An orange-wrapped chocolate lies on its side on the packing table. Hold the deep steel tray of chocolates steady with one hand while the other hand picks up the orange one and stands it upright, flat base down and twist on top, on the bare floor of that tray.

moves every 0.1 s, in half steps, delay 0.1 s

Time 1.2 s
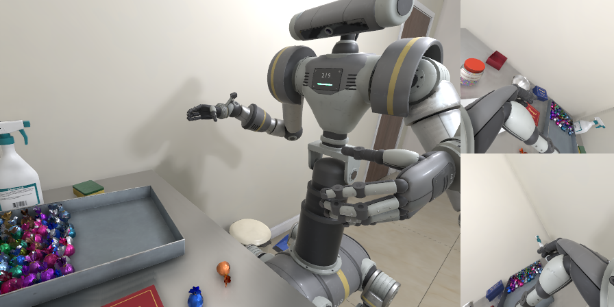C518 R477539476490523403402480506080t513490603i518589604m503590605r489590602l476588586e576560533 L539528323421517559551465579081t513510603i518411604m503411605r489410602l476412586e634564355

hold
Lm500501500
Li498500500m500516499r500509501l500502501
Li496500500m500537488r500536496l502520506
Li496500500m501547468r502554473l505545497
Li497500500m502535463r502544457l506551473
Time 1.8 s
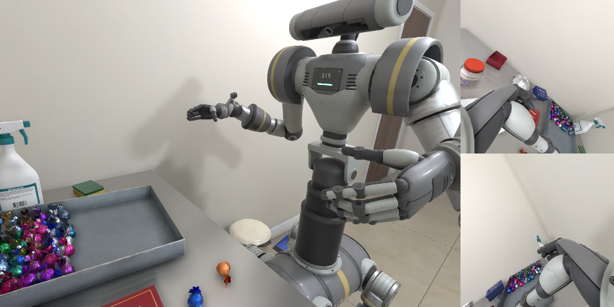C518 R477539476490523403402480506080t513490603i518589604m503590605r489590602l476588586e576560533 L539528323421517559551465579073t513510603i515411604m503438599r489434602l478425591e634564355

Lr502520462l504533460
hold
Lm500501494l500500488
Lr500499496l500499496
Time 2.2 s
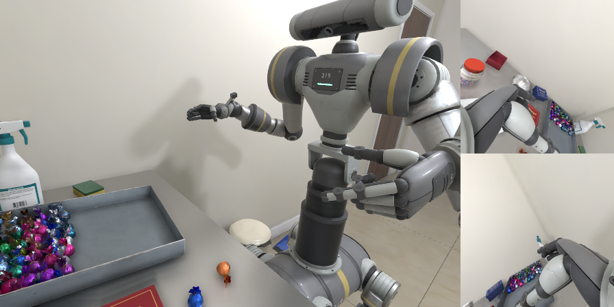C518 R477539476490523403402480506080t513490603i518589604m503590605r489590602l476588586e576560533 L539528323421517559551465579060t513511603i513411604m505464566r491467559l482468553e634564355

R489508491502506497500t500503501i500497501m500496500r500496500l500497501 L495510504496504500500t500497501i500503501m500500497
R470520476507512492500t500507501i500493501m500493500r500493500l500495503 L487528511487508502500t500493501i500507501
R455530462510518490500t500510501i500490501m500490500r500490500l500493504e460516498 L478544517480512502500t500490501i500509501r500500499
R444536454512524486500t500511500i500490500m500489500r500490500l500494503e449550457 L474554522477516500500t500489500i500510500
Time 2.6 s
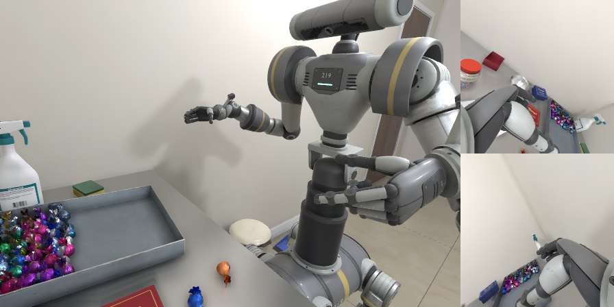C518 R472542473485527405402483511076t513495605i518583606m503584605r490584602l476584588e574559534 L537532325423520561554471579053t513506604i513417605m505464563r491466556l482467551e633565356

R438538451515528486500t500511500i500490500m500489500r500489500l501493503e439570421 L473560523476518502500t500489500i500510500
R433540448515530486500t500511500i500490500m500489500r500489500l501493502 L472564525473518503500t500494500i500506500
R431544448515532486500t500511500i500489500m500489500r500489500l500491502 L471566527471518502500t500495500i500506500
R432544447516532484500t500505500i500494500m500495500r500495500e433546401 L469564526471518502500t500494500i500506500l500500499
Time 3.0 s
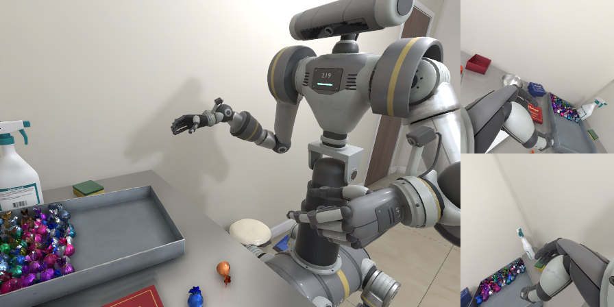C518 R458550462470538413405491529050t513508605i518570606m503571605r490571602l477575591e561572520 L531545331431531565565487575036t513494605i513427605m505464563r492466556l482467550e632568360

R433542445516530484500t500504500i500496500m500495500r500495500l500495500e426528427 L472564525471518502500t501480498i501519498m500500498r500500498l500500498
R432542447516530484500t500503500i500497500m500497500l500496500e424516440 L471564527471520502500t500499500i499500500m500499500r501500500l501500500
R429544447516530484500t500503500m500497500r500497500l500497500e423508437 L470566529471520502500i499495500r500500501l500500501
R430542446516530484500t501510499i500493499m500497499l500497500e422500439 L471564527473520503500m500500501r500500501l500500501
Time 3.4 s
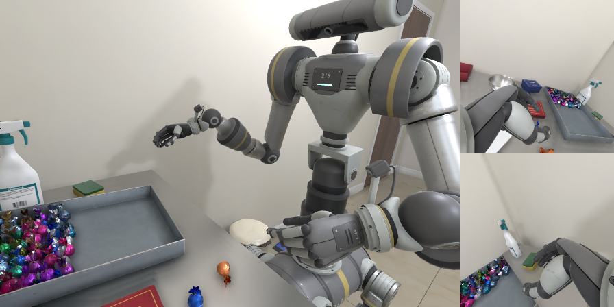C518 R443560450457552426413498549038t513514605i518564606m503564605r490565602l477568592e546579502 L525560337440545566575503566022t513485604i513436605m505463562r492466555l482467550e630571364

R432542447516530484500t500501500i500499500m500499500l500500499e424496431 L471564527473518503500
R432542447516530484500i500501500l500499500e422490434 L471564527471518502500
R436542447515528486500e428484433 L472560525473518503500
R440538452514526487500l500499500e429478443 L475554523476516502500
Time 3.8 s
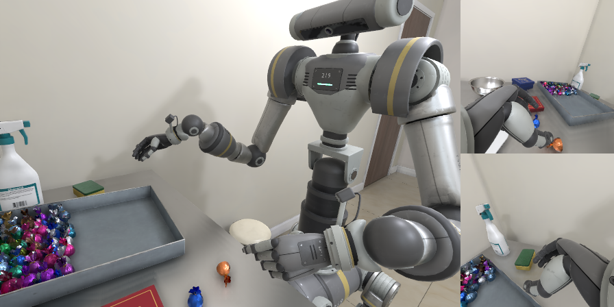C518 R428570439450565443426501567034t513516605i518562605m503563605r490564602l477566592e529579488 L519574342448557564583517552032t513491604i512430605m505463563r492466556l482467550e626573366

R446532457511522488500e436474451 L479546520478514501500
R453528466510520490500e448474449 L481540517481512501500
R463522472509516492500e459476455 L485534514486510501500
R473518475507512492500e462478473 L489528512488508500500
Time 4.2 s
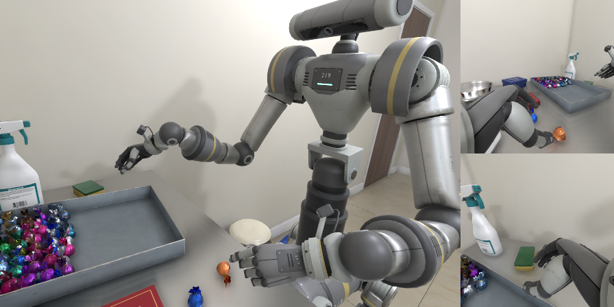C518 R417577431447574458438500579035t513515605i518563605m503563605r490564602l477565592e516573476 L514584346454566559588525540032t513491604i512430605m505463563r492466556l482467550e622574367

R481512485505508496500e469482489 L492518509492504502500
R490506494e485490498
R498500499 L499500502500500500500
hold
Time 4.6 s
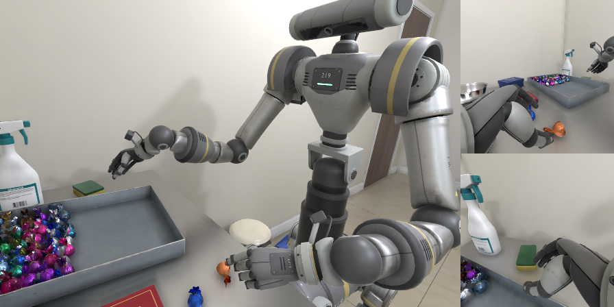C518 R413579428447576463442500582035t513515605i518563605m503563605r490564602l477565592e510570472 L513588348455568557589528537032t513491604i512430605m505463563r492466556l482467550e621574368

L500500500
R497512498t500504500i500496500m500496500r500496500l500496500 L494508506t500497500i501503500
R491528492t500505500i500495500m500495500r500495500l500494500 L485518519t500494500i501505500m500500499r500500499l500500499
R485544489t500505500i500495500m500495500r500495500 L477528528498502499500t500498500i500501500m500500499r500500499l501500500
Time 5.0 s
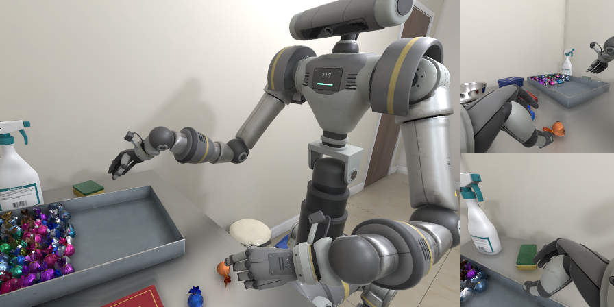C518 R413581428447576463442500581031t513517605i518561605m503561605r490562602l477563592e510570472 L512589349455568557589527537030t513490605i513432605m505463563r492466556l482467550e620574368

R488552493499498497500t500505500i500495500m500495500r500495500l500495500 L474534529t500498500i500502500
R494552494t500504500i500495500m500495500r500495500l500495500 L477534528t499500500i499500500m500500501r500500501
R499546497t500505500i500495500m500495500r500495500l500495500 L481532526498500499500m500500501
R500540500t500504500i500494500m500495500r500495500l500495500 L484528521
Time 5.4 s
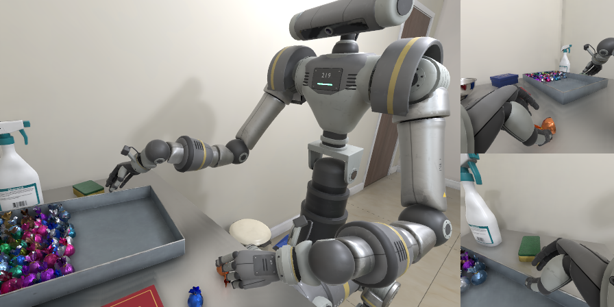C518 R411592426449577462441501581019t513523605i518555605m503555605r490555602l477556592e510570471 L507596355456569557589527536026t513487605i512434605m505463562r492466555l483467550e617576372

R500532500t500505500i500494500m500495500r500495500l500495500 L487524515
R500520500t500505500i500494500m500495500r500495500l500495500 L491520511
R500508500t500505500i500494500m500495500r500494500l500495500 L493516508
R500502500t500505500i500494500m500495500r500494500l500495500 L497510505
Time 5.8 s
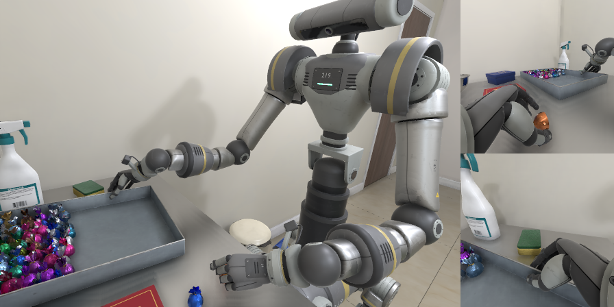C518 R411598426449577462441500581007t513528605i518548606m503549605r490549602l476550592e511570470 L504601358456570557589527536026t512487605i512434605m505463563r492466556l483467550e614577374

Rt500505500i500494500m500494500r500494500l500495500
Rt500505500l501496500
Rt500504498m500500499r500495500l501495500
Rt500509496i499495498m500499498r500495500l500495500
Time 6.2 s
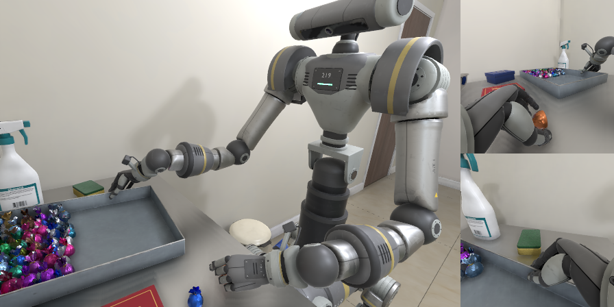C518 R411598426448577462441500581000t513531605i518544606m503544606r489543603l477545592e511570470 L504601359456570557589527536026t512487605i512434605m505463563r492466556l483467550e614578375

Rt501513494i499493497m500498498r500496499 Lt500497500i500503500
Rt501513495l500498500 Lt500495500i500505500
Rt501514495m500498499r501496498
Lt500496500i500505500
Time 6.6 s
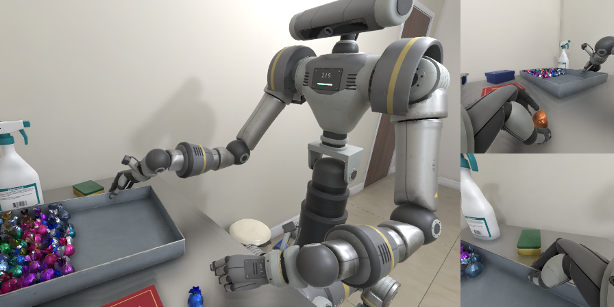C518 R410598426449577462441500581000t513531604i517542605m503543604r489541603l476540592e511570470 L504602359456570557589527536021t512484605i512437605m505463563r492466556l483467550e614578375

Lt500496500i500504500
Lt500496500i500504500
Lt500496500i500504500
Lt500498500i500505500
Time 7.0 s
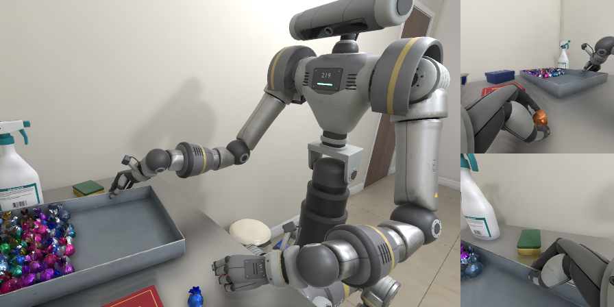C518 R410598426449577462441500581000t513531604i517542605m503543604r489541603l476540592e511570470 L504602359456570557589527536016t512480605i512441605m505463563r492466556l483467550e614578375

Lt501496499i501504499m500500499r500500499l500500499
Lt501494499i501505499m500500497r500500497l500500498
L498494499
L497484501497500501500t500492499i500506499m500500497l500500498
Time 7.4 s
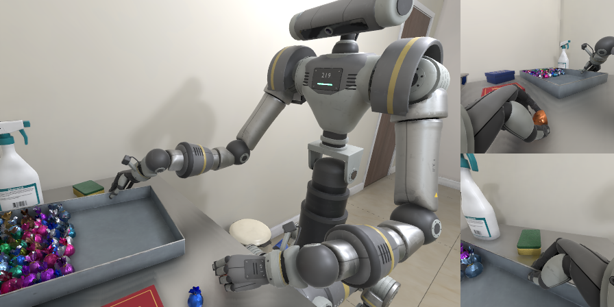C518 R410598426449577462441500581000t513531604i517542605m503543604r489541603l476540592e511570470 L504601359456570557589527536014t513479605i513442605m505463561r492466554l482467549e614578375

L495474501493502500500m500500497r500500498l500500498
L491468504488504500500t500494499i501507499r500500498
L485464505483506502500
L481468510478508501500m500500498r500499498l500499498
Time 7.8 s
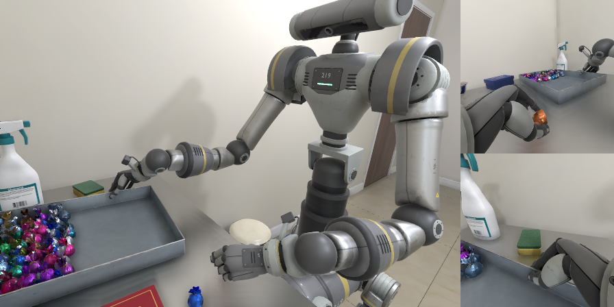C518 R410598426449577462441500581000t513531604i517542605m503543604r489541603l476540592e511570470 L502596359457573553590530532013t513478605i513442605m505463557r492466552l482467547e613577373

L475470511474510501500
L470470512471512502500
L466472515469512501500
L460476516467512502500
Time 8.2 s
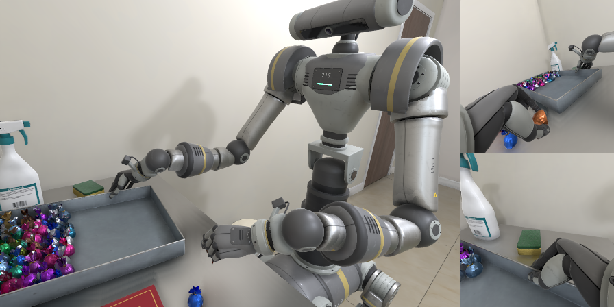C518 R410598426449577462441500581000t513531604i517542605m503543604r489541603l476540592e511570470 L497589361460582541592536518013t513479605i513442606m505463556r492466550l482466545e609576370

L458480517465514501500
L458482517467514502500
L458484517467512502500
L457488519467512502500
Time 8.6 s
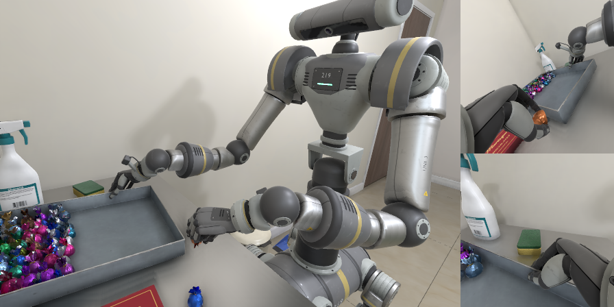C518 R410598426449577462441500581000t513531604i517542605m503543604r489541603l476540592e511570470 L488585364462590522592539499013t513479605i513442606m505463556r492466550l482466545e601574367

Rt500513496i500495498m500499500r501495498l499499500 L457490519465514501500
L457494519465512501500
L455496518467512502500
L454498520467514502500
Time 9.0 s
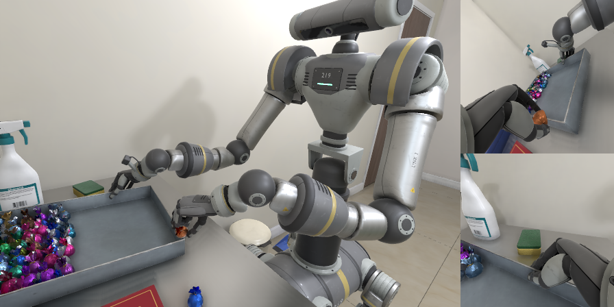C518 R410598426449577462441500581000t513531605i518542605m503543605r489541603l476540592e511570470 L478584368463593502591536481013t513479605i513442606m505463556r492466550l482466545e591571366

L457500519466514503500e460480489
L457502519466512503500e463476481
L458504517467512502500e459472479
L457506519467512502500e459472488
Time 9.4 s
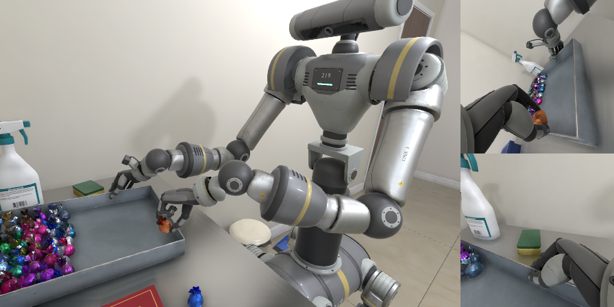C518 R410598426449577462441500581000t513531605i518542605m503543605r489541603l476540592e511570470 L468584371461590482588531463013t513479605i513442606m505463556r492466550l482466545e582567364

Rr502494497 L457510519467514502500e458478501
L458512517465514501500
L459514518467512502500
L459516518467512502500
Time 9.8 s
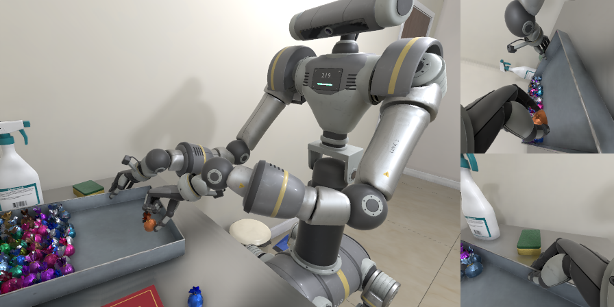C518 R410598426449577462441500581000t513531605i518542605m503543605r489541603l476540592e511570470 L459586374458583463583519448013t513479605i513442606m505463556r492466550l482466545e573562364

L462520517467512502500
L467522513471512502500
L472522512476510502500
L476524509478508501500
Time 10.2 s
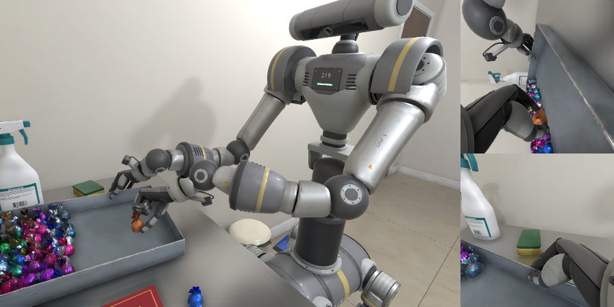C518 R410598426449577462441500581000t513531605i518542605m503543605r490541603l476540592e511570470 L451590377453572449578507438013t513479605i513442606m505463556r492466550l482466545e566559368

L478526510482506499500
L483528506488504500500
L490524506493502500500
hold
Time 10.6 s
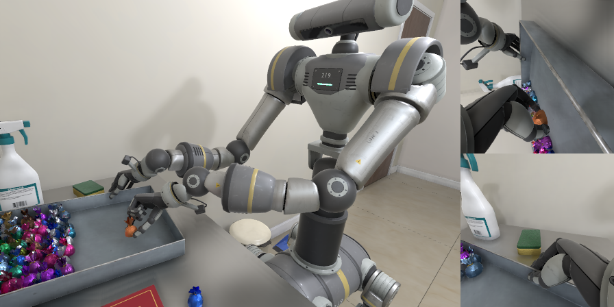C518 R410598426449577462441500581000t513531605i518542605m503543605r490541603l476540592e511570470 L446595378451566443575500434013t513479605i513442606m505463556r492466550l482466545e561558372

L500502500
hold
hold
Lt501494498
L500502500
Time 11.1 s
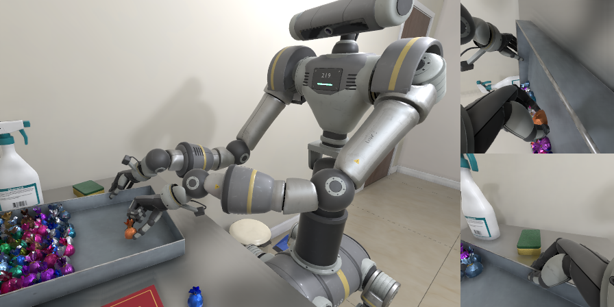C518 R410598426449577462441500581000t513531605i518542605m503543605r490541603l476540592e511570470 L446596379451566443575499434013t513479605i513442606m505463556r492466550l482466545e560558373

L500512500
Ri500496498m500498499r501495497l501499499 L500522500
L500524500
L500522500
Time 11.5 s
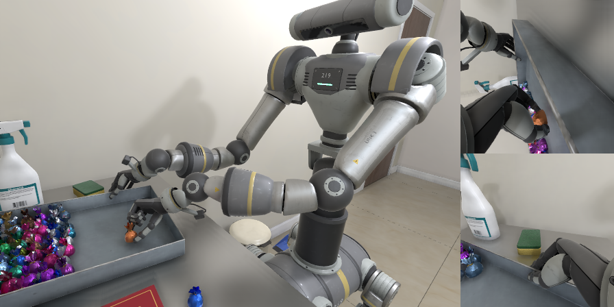C518 R410598426449577462441500581000t513531605i518542605m503543605r490541603l476540592e511570470 L446599379451566443575499434013t513479604i513442606m505463556r492466550l482466545e560558374

L500518500
L500514500e498496496
L500510500e496492491
L499506497e497494494
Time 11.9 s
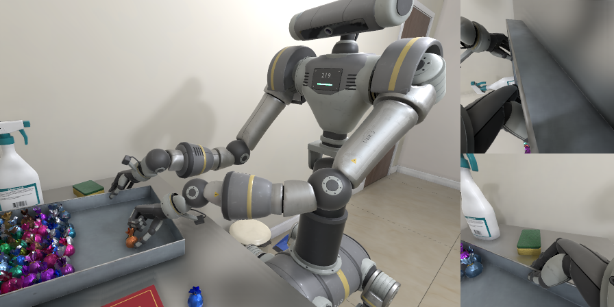C518 R410598426449577462441500581000t513531605i518542605m503543605r489541603l477540591e511570470 L446603379451565443575499434013t513479604i513442606m505463556r492466550l482466545e560558375

L500504500e499496497
Le499498497
hold
hold
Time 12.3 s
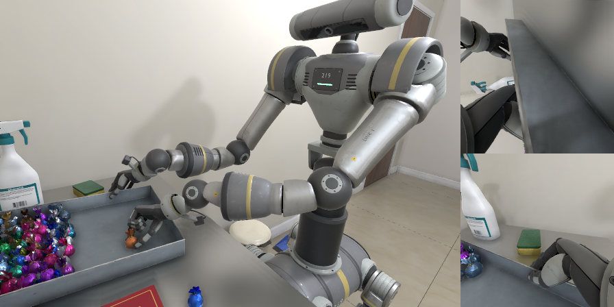C518 R410598426448577462441500581000t513531605i518542605m503543605r489541603l477540591e511570470 L446603379451565443575500434014t512479604i513443605m505463556r492466550l482466545e559557374

Lt501497500i500503500
Lt501500500i501500500
L501502498t500501500i500499500
hold
Lt500501500i500499500
Lt500501500i500498500
Lt500505500i500494500
Rt501514495l499500500 L500498500t501508500i501491500m500500503r500500502l500501502
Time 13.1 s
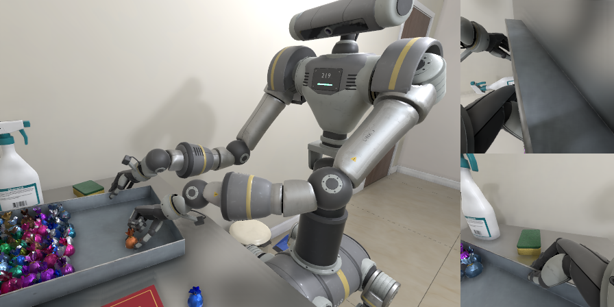C518 R410598426449577462441500581000t513531605i518542605m503543605r489541603l477540591e511570470 L446603379451565443575499434016t512481604i512441605m505463556r492466550l482466545e559557374

L502486504t501508500i501491500m500500505r500500503l500501503
L507468508t501503500m500500505l500501503
L513448514i500500499m500500504r500500502l500500503
Rm501498499r501495497l501499500 L517438519t500498500i500503500r500500502
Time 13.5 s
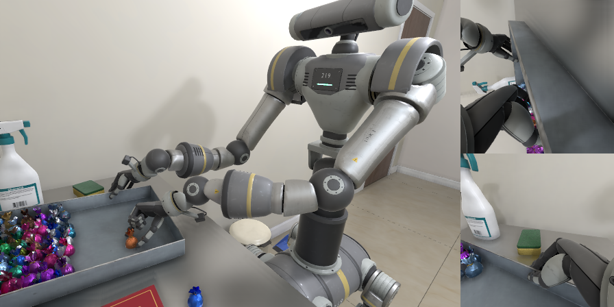C518 R410598426449577462441500581000t513531605i518542605m503543605r489541603l476540592e511570470 L447600380451566443575499434028t513489604i513432605m505464560r492466553l482467548e560558373

L523436525
L525442528
L522454526r500501501
L517468519
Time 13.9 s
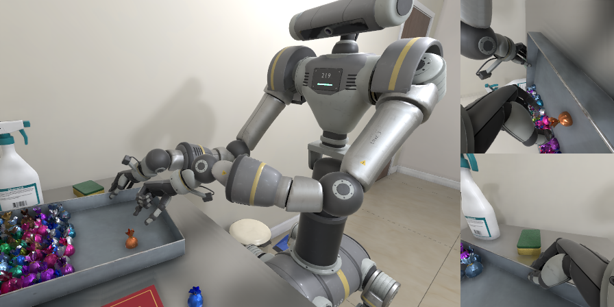C518 R410598426449577462441500581000t513531605i518542606m504543605r489541602l476540592e511570470 L451587385451566443575499434025t513487604i513434605m505464562r492466554l482467550e563558369

L510482510
hold
hold
hold
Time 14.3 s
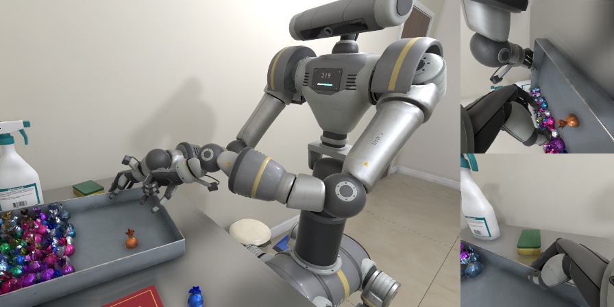C518 R410598426449577462441500581000t513531605i518542606m504543605r489541602l477540592e511570470 L454582388451566443576499434025t513487604i513435605m505464562r492467555l482467550e564559368

R501498498t500507498i499498499m500499499r501497499
R501496498t500499500i500501500m500499500r500499500
R501492498m500501500r500501500l500501500
R501486498m500501500
R500476500t500500499i500502501m500502500r500501499l500502500e493496508
R502470501t500499500m500502500r500502500l500502500
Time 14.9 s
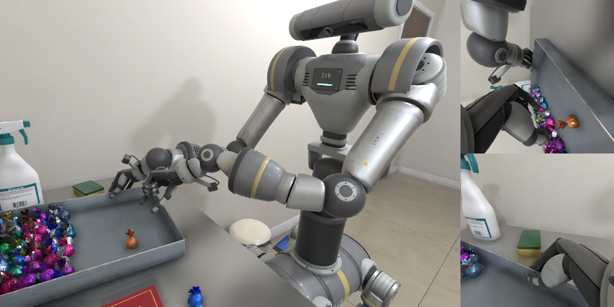C518 R411596426449577462441500581001t513529605i518543606m504543605r489542603l477541592e511570470 L454582388451566443575499434025t513487604i513435605m505464562r492467555l482467550e564559368

R504464505t500496500i500507501m500505500r500505500l500505500
R508460507t500493500i500511500m500509501r500512500l499511501
R511450509t500491499i500510499m500511500r500510500l499515500
R515446511t500490500i500514500m500512501r500511500l500515500
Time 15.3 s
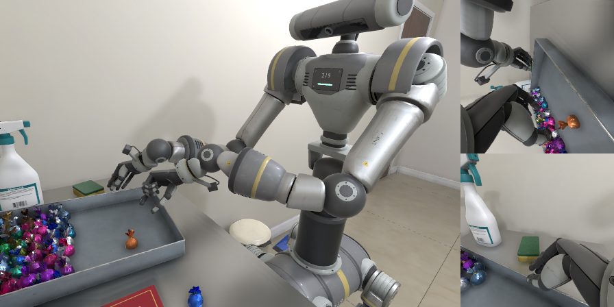C518 R412589427449577462441501581009t513526605i518548607m504549605r489547602l476546592e510570472 L454582388451566443575499434025t513487604i513435605m505464562r492467555l482467550e564559369

R515450513t500489500i500514499m500512500r500512500l499513500
R514460512t500489500i500513499m500512500r500513500l501512500
R508476507t500490500i500510499m500510500r500511500l501509500
Rt500494500r500508500l501507499
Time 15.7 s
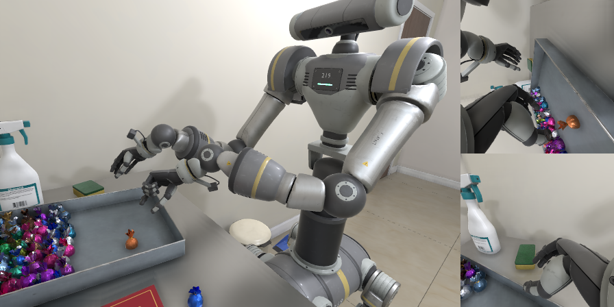C518 R415578429449577462441500581037t513513605i518563605m504564605r489563602l476564592e511570473 L454582388451566443575499434025t513487604i513435605m505464562r492467555l482467550e564559369

Rt500498500l500504499
hold
Rt500501500
hold
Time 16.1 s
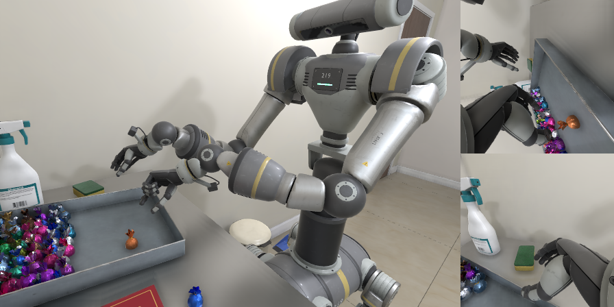C518 R415577429449577462441500581049t513508605i518569605m504570605r489570602l477571591e511570473 L454582388451566443575499434025t513487604i513435605m505464562r492467555l482467550e564559369

hold
hold
hold
hold
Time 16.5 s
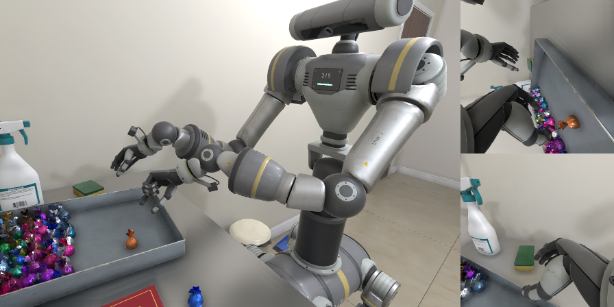C518 R415577429449577462441500581048t513509605i518569605m504570605r489570602l476571591e511570473 L454582388451566443575499434025t513487604i513435605m505464562r492467555l482467550e564559369

hold
hold
hold
hold
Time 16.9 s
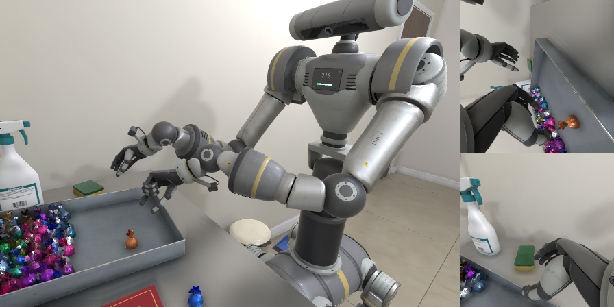C518 R415577429449577462441500581048t513509605i518569605m504570605r489570602l476571591e511570473 L454582388451566443575499434025t513487604i513435605m505464562r492467555l482467550e564559369

done
